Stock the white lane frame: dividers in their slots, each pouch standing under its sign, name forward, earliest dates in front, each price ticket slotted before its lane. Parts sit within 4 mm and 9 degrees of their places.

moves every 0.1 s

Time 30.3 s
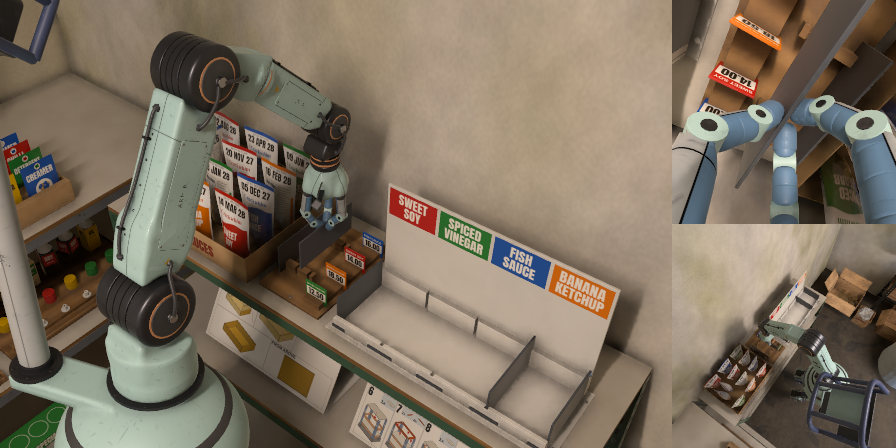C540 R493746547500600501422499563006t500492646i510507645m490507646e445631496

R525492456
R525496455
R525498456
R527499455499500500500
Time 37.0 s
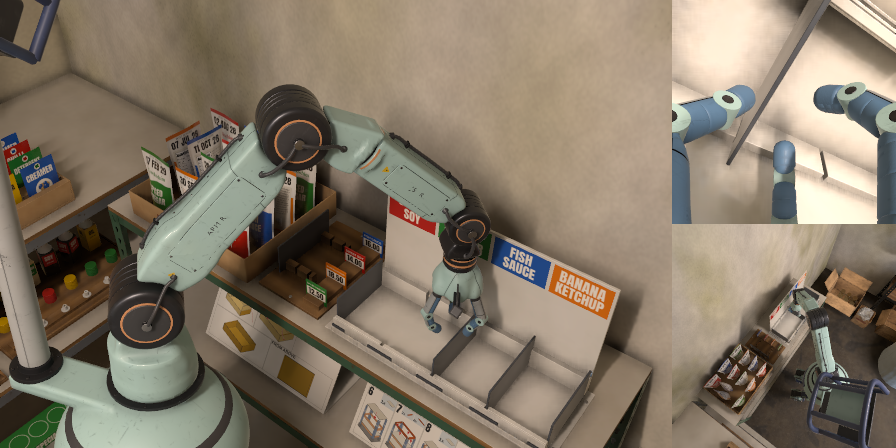C540 R551759492502600498422503563047t500469647i528516646m473516646e480645483

R464497528
R459499531500500501500
R458499532
R458499532
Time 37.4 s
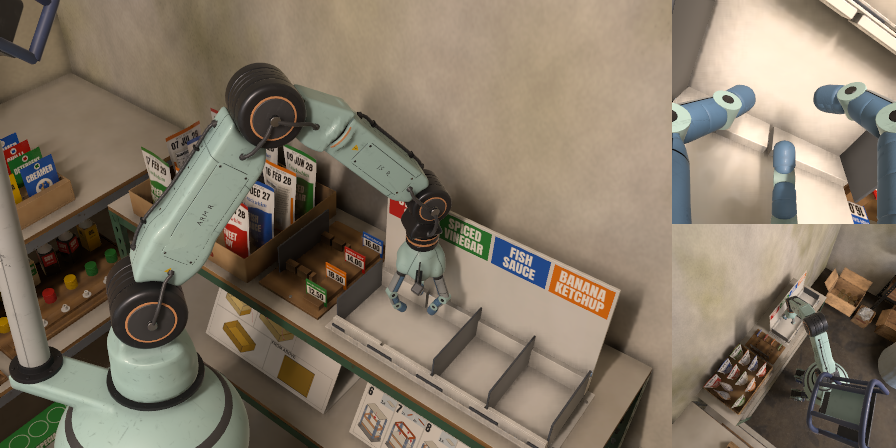C540 R534758505502600498422503563047t500469647i528516646m473516646e470639488

R458499532
R459499532501500501500
R459499533
R460500534
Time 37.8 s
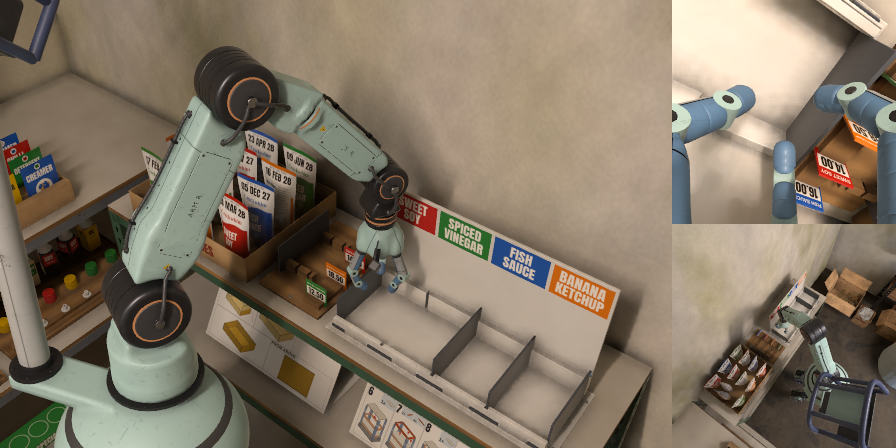C540 R516758519501600498422502563047t500469647i528516646m473516646e459635492

R460500535
R461499535501500501500
R463499536
R464499538501500502500
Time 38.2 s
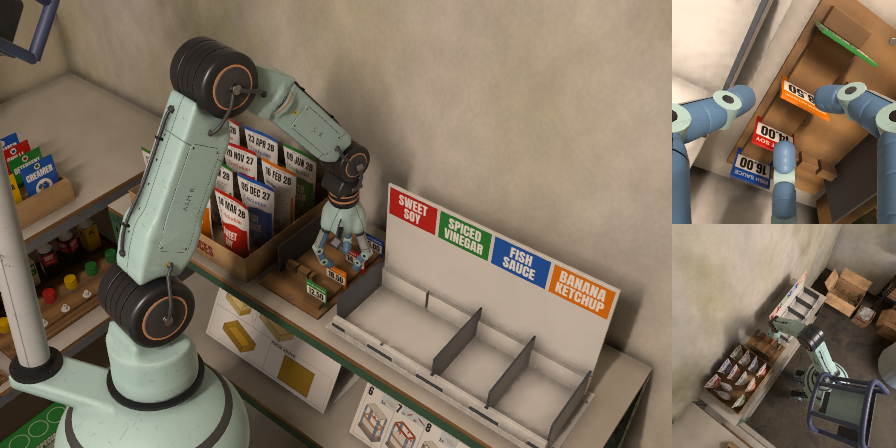C540 R499757535501600499422502563047t500469647i528516646m473516646e451633497

R466499540
R469500542
R472500543
R476500539
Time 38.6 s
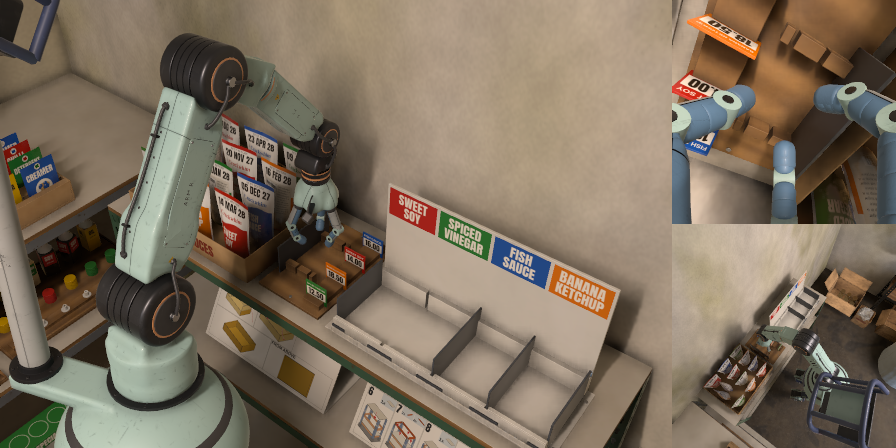C540 R485757554500600499422501563047t500469647i528516646m473516646e447635504

R481500532
R487500523
R493500513
R497500505
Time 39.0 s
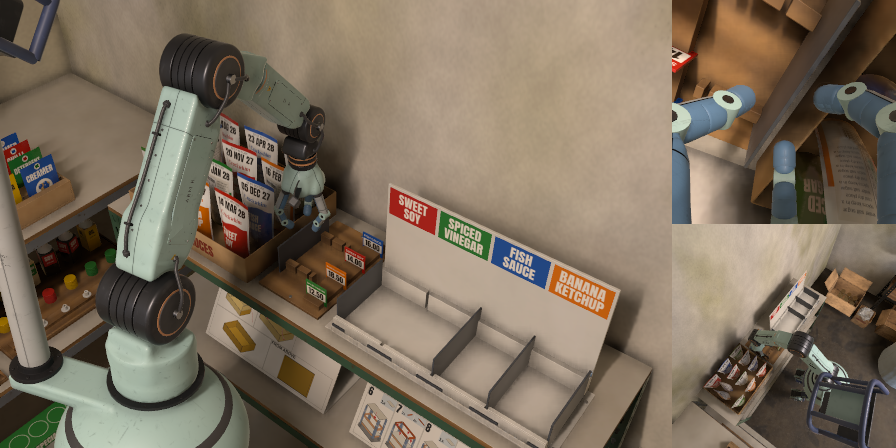C540 R479757564500600499422500563047t500469647i528516646m473516646e445638509

R499500501
hold
hold
R500508500t500505499i496498500m504498500
R500516500501500500500
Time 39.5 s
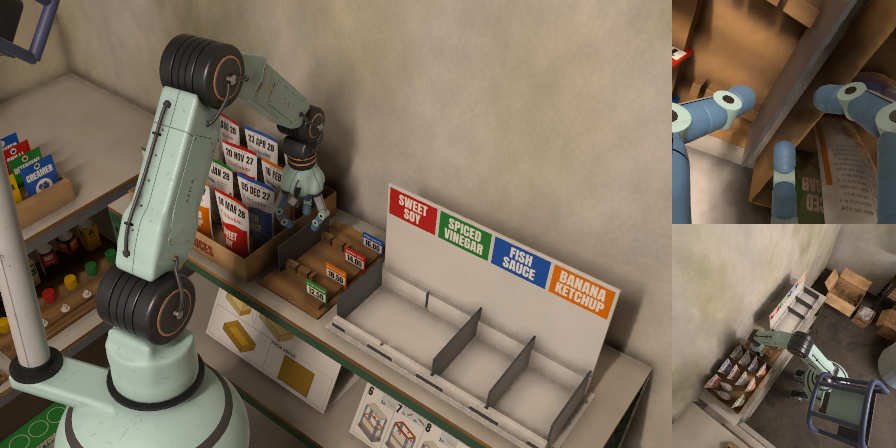C540 R479758565500600500422500563045t500470647i527516646m474516646e446638509

R501519500m504498500
R501516500i499499500m501499500
R500510500t500506498i493496497m507495497
Rt500502499i497498499m503498499
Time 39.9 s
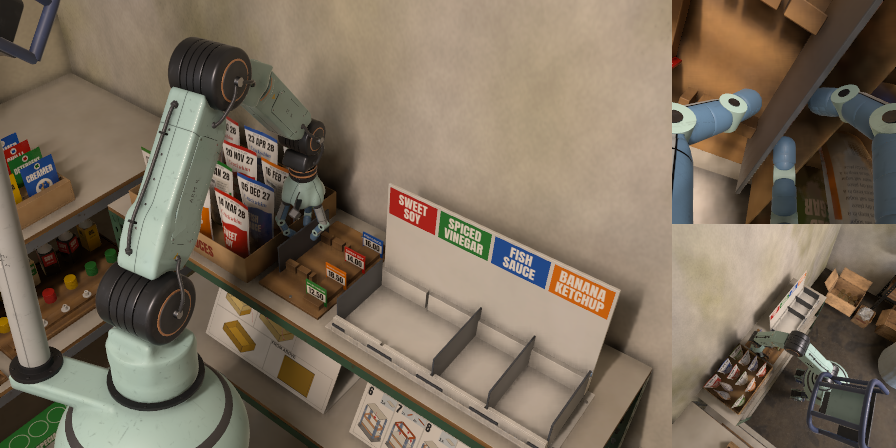C540 R479765565499600500422499563035t500475646i523513646m478513646e448641512

Rt500506498i492495497m509495497
Rt500499501i500500501m500500501
R500500500t500505502i496497501m504497501
Rt500505502i496497501m504497501
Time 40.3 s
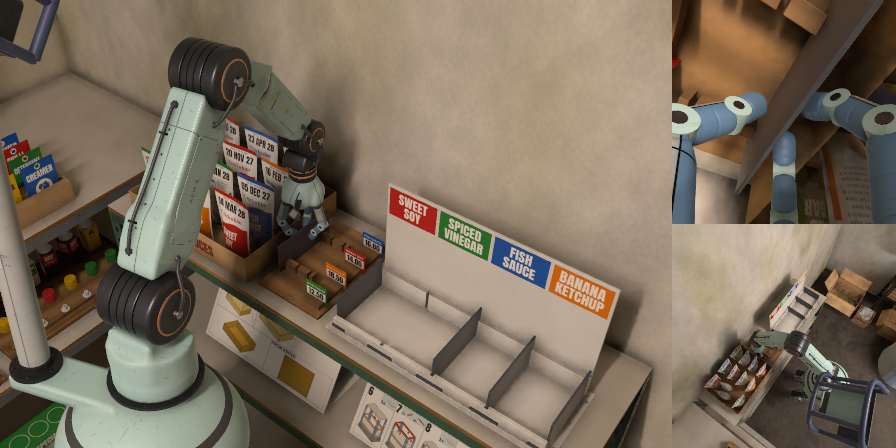C540 R479765565500600500422499563026t500478646i518511645m482510645e448641512

Ri496498501m504498501
Rt500506501i495498501m505498501
Rt500506501i496498501m503499501
Rt500508499
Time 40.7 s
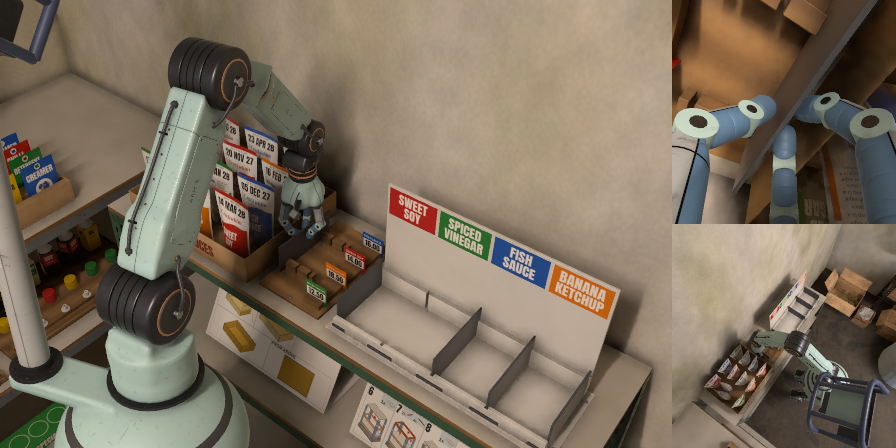C540 R479765565500600500422499563013t500486648i513508647m488507647e448641512

Rt500508498i499499500
Rt500507498
Rt500509497m500499500
Rt500511495i499498499m500497499
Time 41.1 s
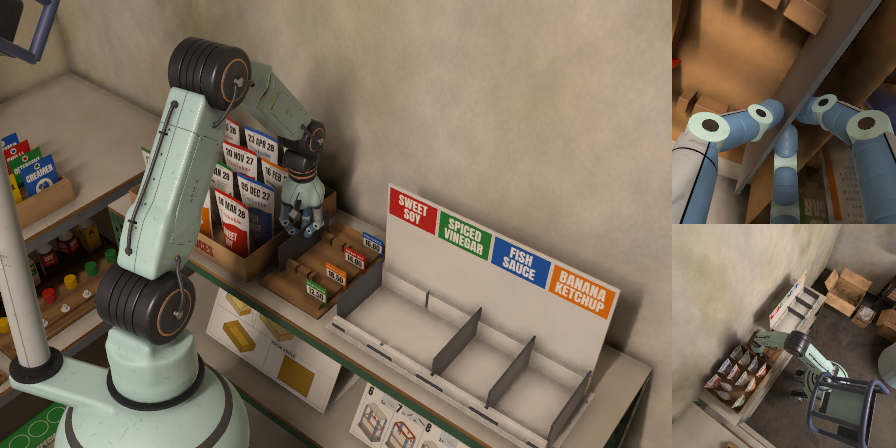C540 R479765565500600500422499563009t500492647i512508647m488509647e448641512

Rt500512494i499496499m500495498
Ri499494499m500493498
Rt500511494i499491499m500491498
R500499500t500510494i498490498m501490498
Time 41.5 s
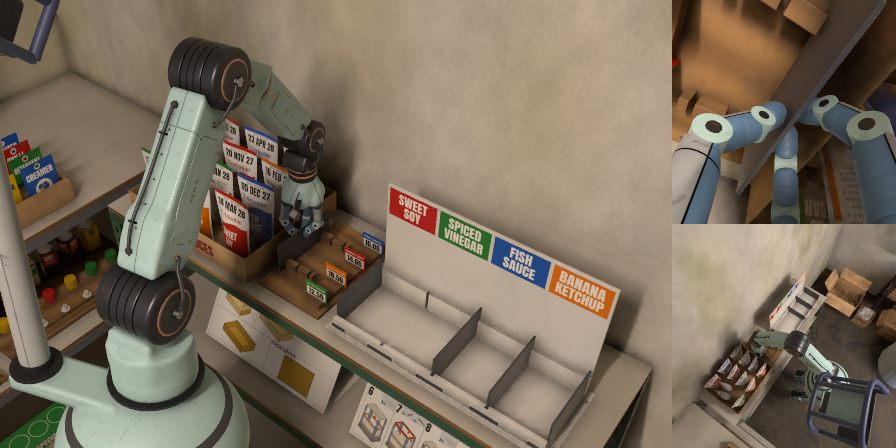C540 R479765565500600500422499563008t500494646i512509647m488509647e448641512

R500493500
R500486499
R502479496
R504476490
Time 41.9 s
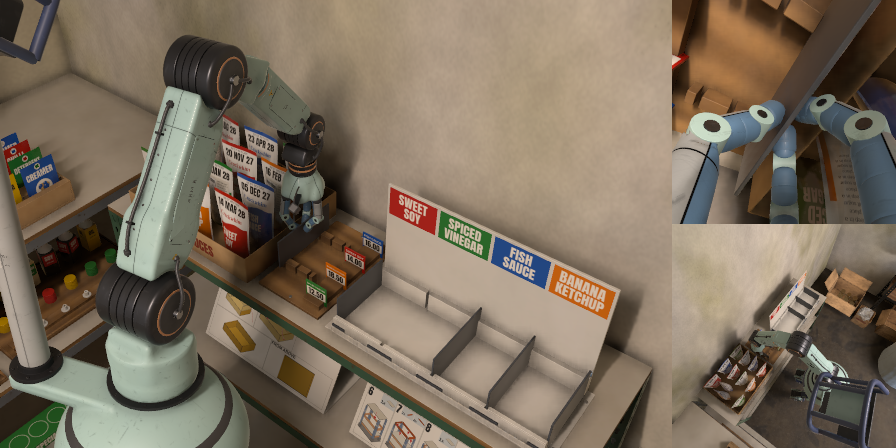C540 R479760564500600501422499563008t500492647i512507647m488507647e446638509

R509479478
R514484465
R519487458
R523488456
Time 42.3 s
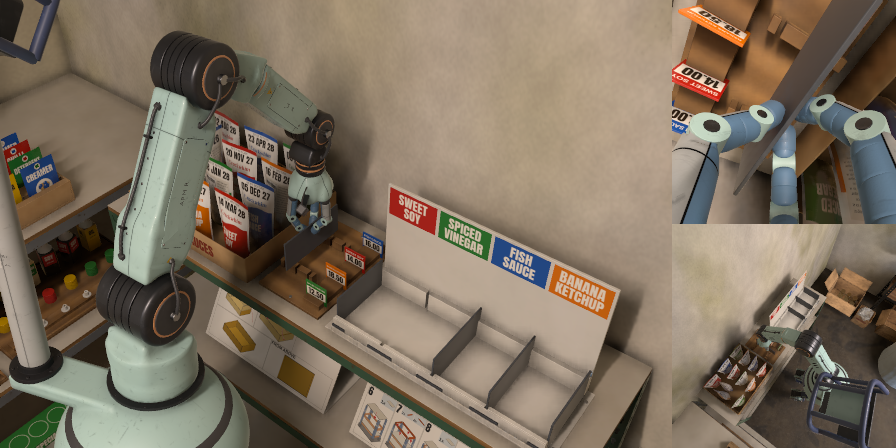C540 R485752550499600501422499563008t500492647i512507647m488507647e444632499

R528489458
R531489461
R534489463
R537488464
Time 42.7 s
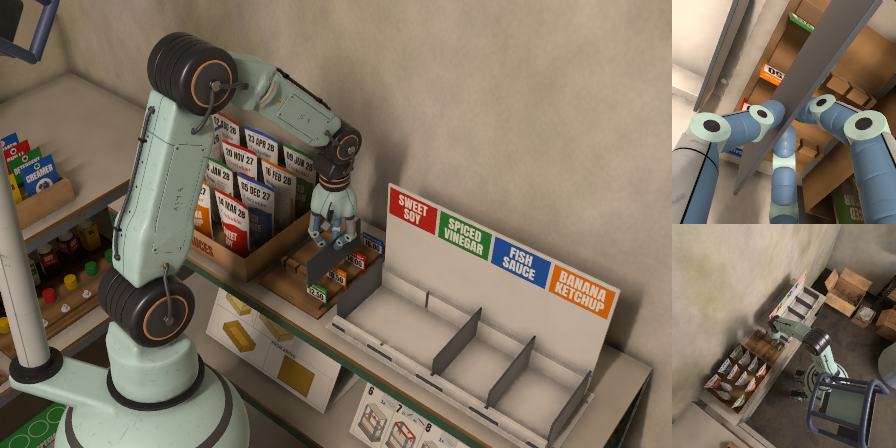C540 R498747533499600501422499563008t500492647i512507647m488507647e446629491

R538488465
R538489467
R540491467
R541494468
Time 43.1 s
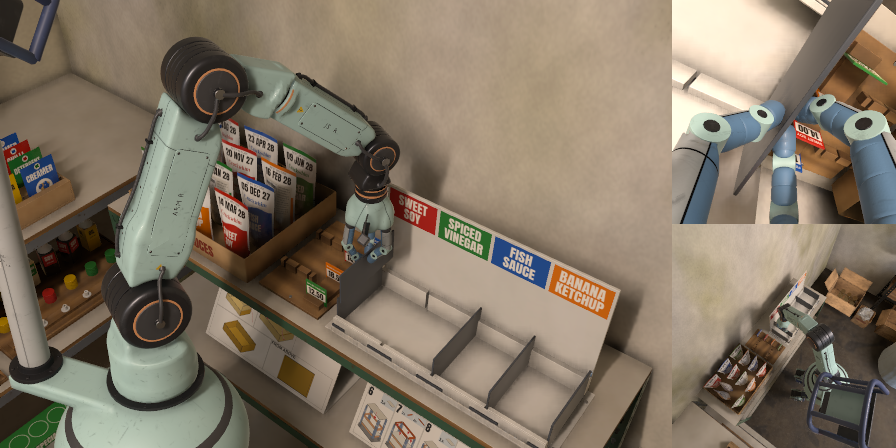C540 R514742517499600501422499563008t500492647i512507647m488507647e451629486

R538501470
R534509474
R525518482
R515524490
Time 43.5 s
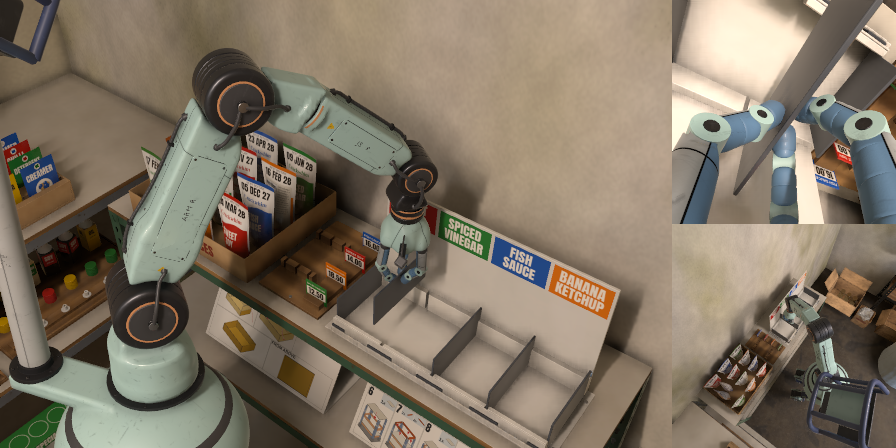C540 R529746506499600500422499563008t500492647i512507647m488507647e461633485

R508521498
R504515503
R502508503
hold
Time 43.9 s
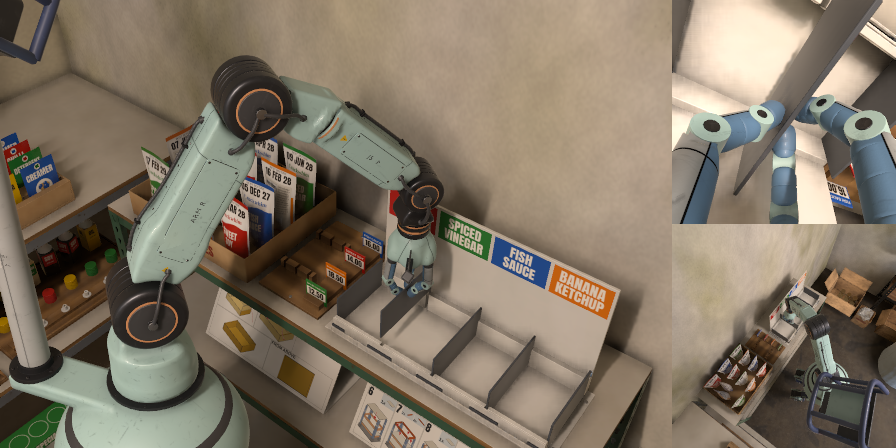C540 R531753506499600500422500563008t500492647i512507647m488507647e466637487

hold
hold
R500500501
R501501502499499500500
R502502502
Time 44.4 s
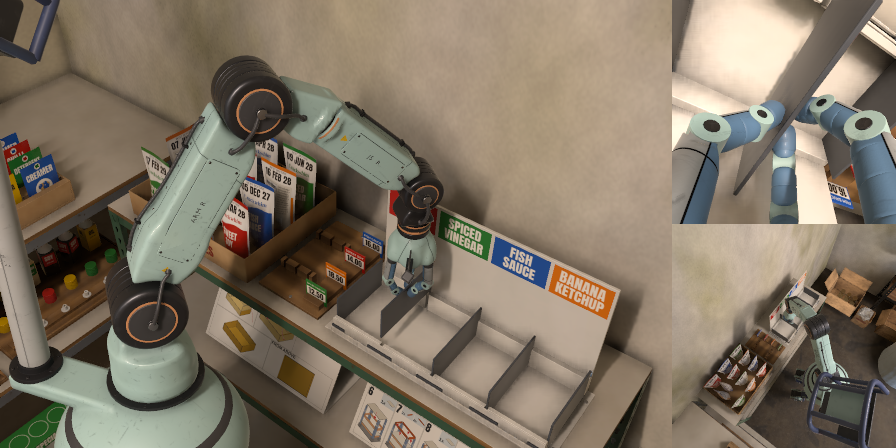C540 R532753506500600499422500562008t500492647i512507647m488507647e466637487

R501503502
R501503502500500501500
R500504501
R500505500
